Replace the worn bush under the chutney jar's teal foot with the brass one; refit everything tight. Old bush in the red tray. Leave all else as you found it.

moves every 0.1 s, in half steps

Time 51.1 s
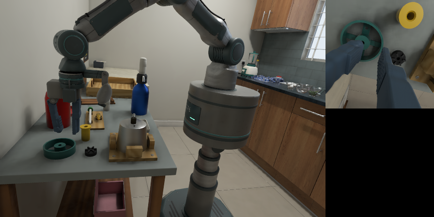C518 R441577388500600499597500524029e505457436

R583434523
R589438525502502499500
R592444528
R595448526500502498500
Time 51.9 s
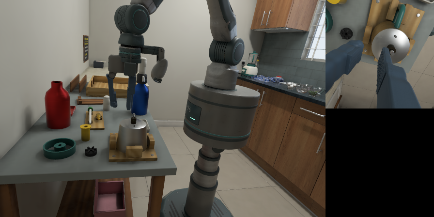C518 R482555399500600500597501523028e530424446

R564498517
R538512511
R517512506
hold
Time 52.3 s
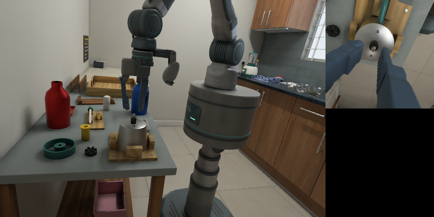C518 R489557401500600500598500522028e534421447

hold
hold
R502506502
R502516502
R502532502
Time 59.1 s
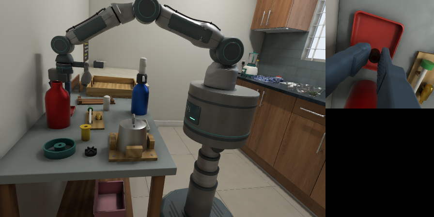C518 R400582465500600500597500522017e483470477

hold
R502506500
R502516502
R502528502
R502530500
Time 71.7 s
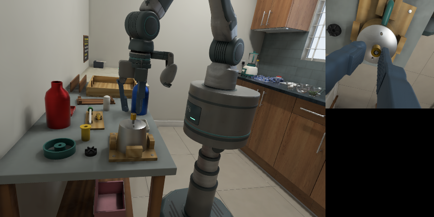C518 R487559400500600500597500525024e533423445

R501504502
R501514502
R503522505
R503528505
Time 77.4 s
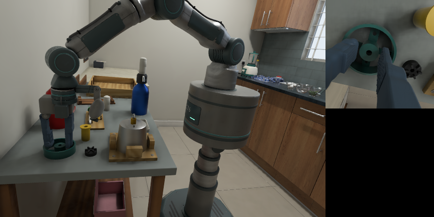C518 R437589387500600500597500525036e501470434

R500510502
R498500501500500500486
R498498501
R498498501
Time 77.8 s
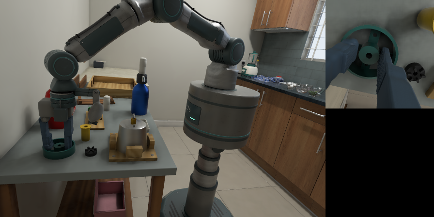C518 R436591386500600500597500525035e500472433

hold
hold
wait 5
R503496503
hold
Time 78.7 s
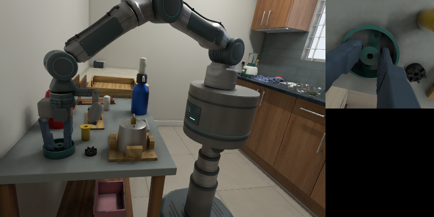C518 R436591386501600500597499525031e500472433

R501494502
hold
hold
R503480503
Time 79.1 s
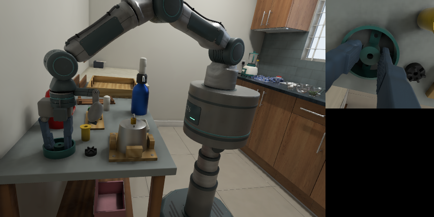C518 R436590386500600500597499525031e500472433

R510458501
R532436496
R553424493
R572420493
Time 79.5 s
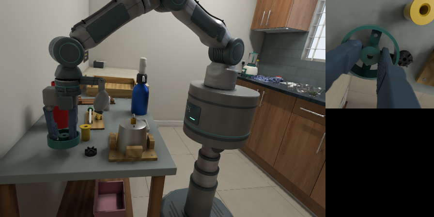C518 R442579385500600500597500525031e505460434

R581424498500502500500
R588430504
R590432510
R590436518500502498500
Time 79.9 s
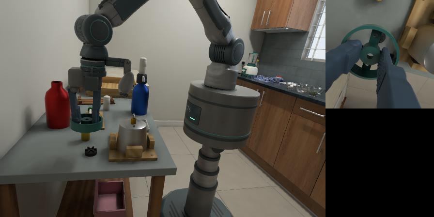C518 R460564385499600500597501524031e517441436

R590440527
R592446537
R590452544
R583470550500502498500
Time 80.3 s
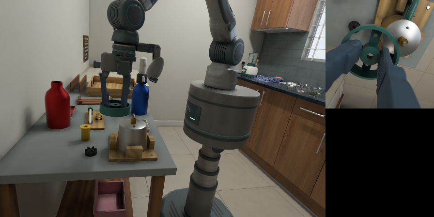C518 R476554391499600499597501523031e531425443

R572488552
R548510540
R526522522
R510518510
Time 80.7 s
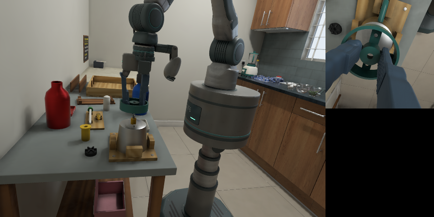C518 R490554400500600500598500522031e536420447

R503506505
hold
hold
R502504502
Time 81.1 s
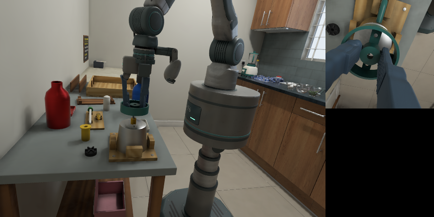C518 R490555400500600500598500522031e535420447

R500512502
R500520502
R500522502
R502522502
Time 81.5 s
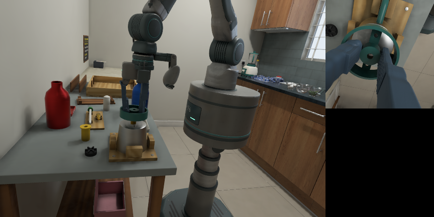C518 R490560400500600500598500522031e534423445

R502520502
R502518502
R502518502
R502518502
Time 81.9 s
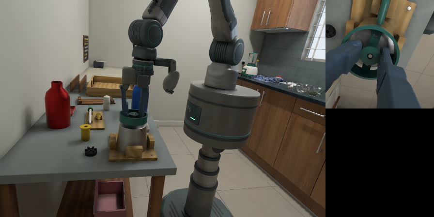C518 R490564400499600499598501522031e532424443

R502524502
R502526502
R502524502
R502518502
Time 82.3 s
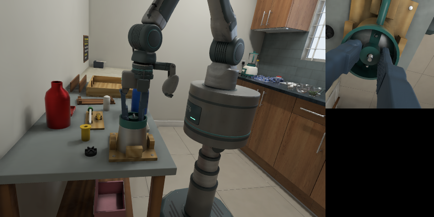C518 R490566400499600499598501522031e531426442

hold
hold
R503510503
R503502503500500498509
R503500503
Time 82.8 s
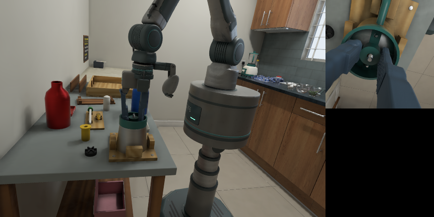C518 R490566400499600499598501522031e531426442

R503500503500500498510
R503498503500500498504
R503494503
R503474505
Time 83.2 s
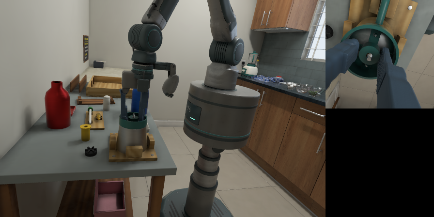C518 R490566400500600500598500522035e531426442

R503456505
R494446501500492500500
R478450497500480500510
R443468488500458498500
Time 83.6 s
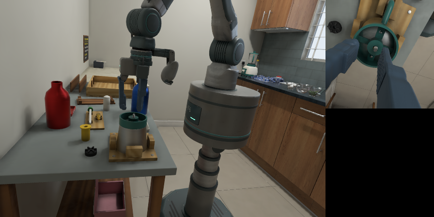C518 R487556399500600500595500532038e534422446

R416490481504434495500
R407514480505418493500
R412528480505410496500
R423544485502406497500
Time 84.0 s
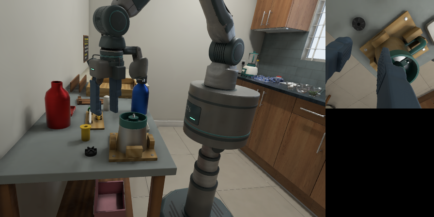C518 R467560394503600504559495580045e522432441

R431558487501406499500
R444578491504410500500
R458586492505418502500
R476578495502438501500
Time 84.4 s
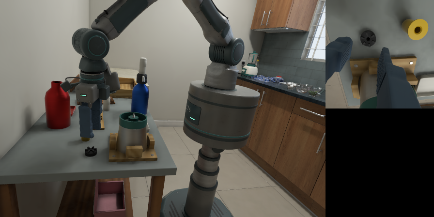C518 R456577392501600509501491600045e512449435

R492558499500462502500
R500530502498482502500
hold
hold
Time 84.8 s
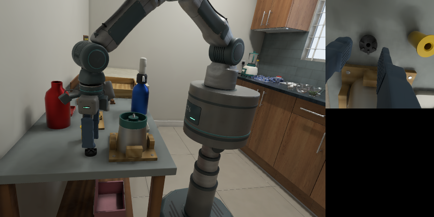C518 R456583392500600508488492599045e510454433

hold
R500508502
R500520504
R500530504
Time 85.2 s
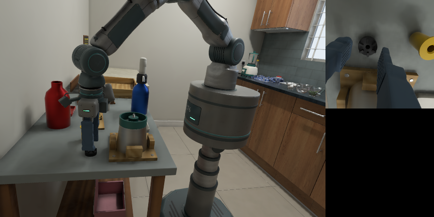C518 R455586392500600508489492599045e510455432

R500534502
R502532502
R502524502
R502510500
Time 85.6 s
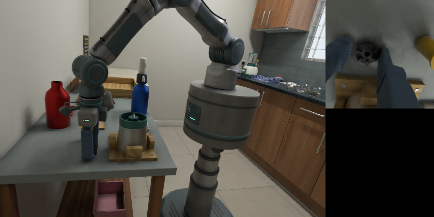C518 R455592392500600508489492599045e508460431

R502502498500500502483
hold
R502496498500500500500
hold
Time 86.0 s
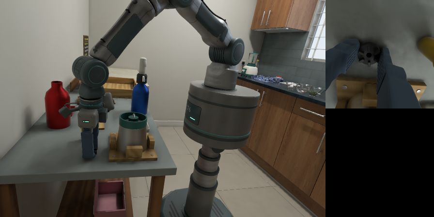C518 R455592391499600509489491599034e508460430

hold
hold
R502498502500500500493
R502498502500500500504
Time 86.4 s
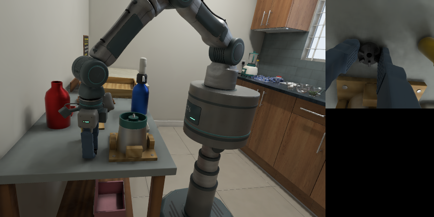C518 R455592391499600509489491599034e508461430

hold
hold
R502476502500498500500
R502452504500496500500
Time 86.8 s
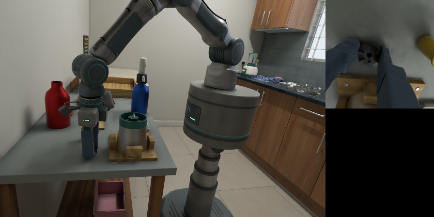C518 R455590391499600509488491599034e508460431

R507420507500490500500
R519402510500484500500
R533392514500480500500
R545396521500476500500
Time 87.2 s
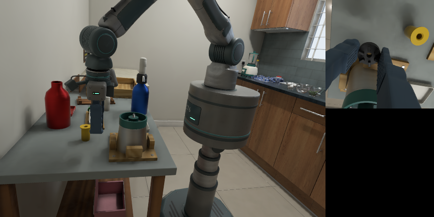C518 R460570393497600508476492597034e515445435

R562406528500474498500
R574420533500474498500
R585444536501476498500
R587468537501480498500
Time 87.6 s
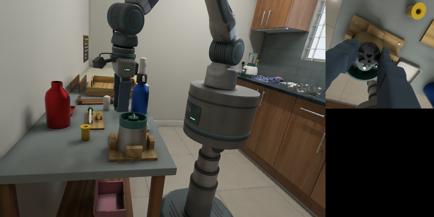C518 R476555400496600507458492590034e528427443

R567496531501486498500
R542514519501492498500
R518516509
hold
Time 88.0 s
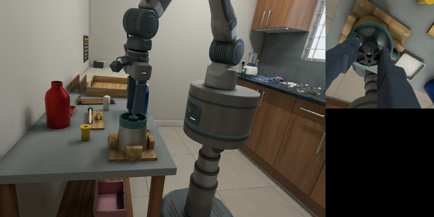C518 R484557403496600508454492588034e533423445

R503496504500500500500
hold
R501498503
R501504503
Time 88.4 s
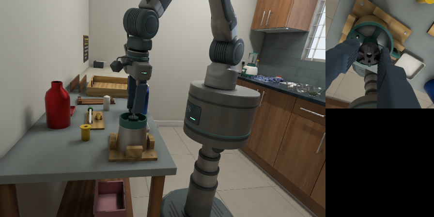C518 R484557403496600508453491588034e533423445

R500508504
R500510504
R501512503
R501512503
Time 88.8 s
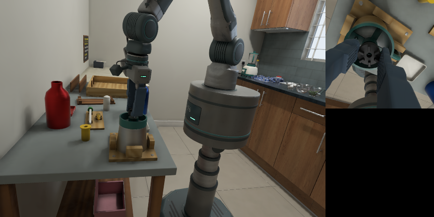C518 R484560403496600508454491588034e532424444

R501512503
hold
hold
R505502504500518500500
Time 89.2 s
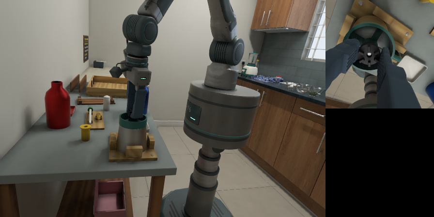C518 R484561403496600508455492589034e531425443

R507500504500542500500
R511500505500566500500
R513500504499586502500
R518500501500604502500
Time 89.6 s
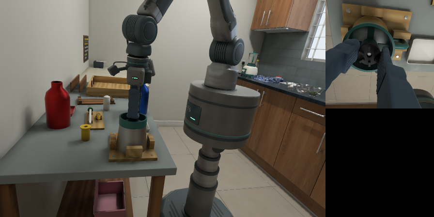C518 R486561404500600508496492600034e531425443

R518500498500614500500
R517500495500618500500
R516500491500620500500
R514500488500620500500
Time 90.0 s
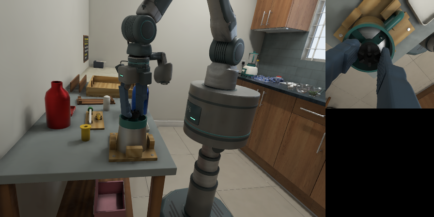C518 R489561402506600505579492561034e531425443

R509500487500620500500
R506500485500620500500
R503500484500620500500
R499500484498620500500
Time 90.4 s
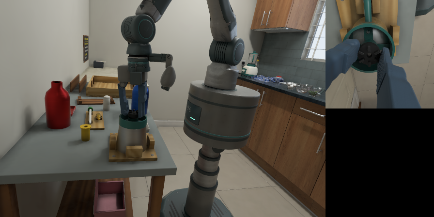C518 R490561398508600499597491478034e530425444

R494500487498620500500
R491500488501620502500
R489500490501620502500
R486500494499620501500
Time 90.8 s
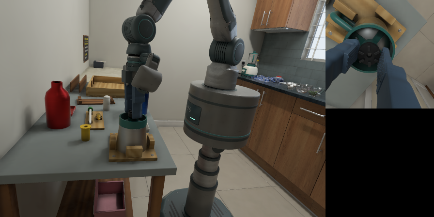C518 R488561396505600494555492417034e530425444

R485498498499620502500
R485498501499620502500
R485498504500620502500
R487498509500618502500
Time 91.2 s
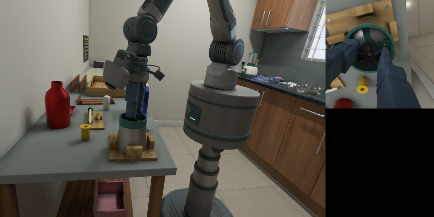C518 R484561395498600492472491405034e531424445

R487498513501618502500
R490498515501620502500
R492498518501618501500
R495498518502610501500
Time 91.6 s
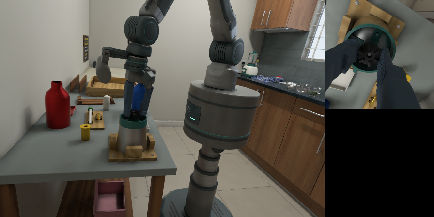C518 R482561398492600497405491469034e531424444

R498498516500598500500
R501498515500576500500
R502496510500554502500
R503496506500530502500
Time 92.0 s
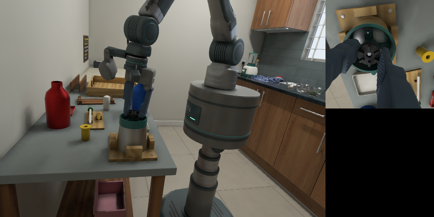C518 R482561400492600501402492519034e531424444

R501498504
hold
hold
R500498502500500500511
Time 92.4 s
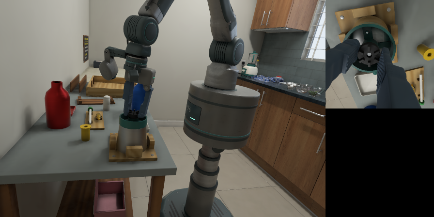C518 R482561400492600501403492521034e531425444

hold
hold
R503496503
R503496503500498502500
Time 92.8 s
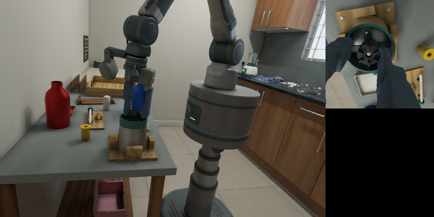C518 R481561400492600502403492521045e531425444

R496496501500484500500
R491498496500464498500
R492498491500440498500
R501498488500420498500
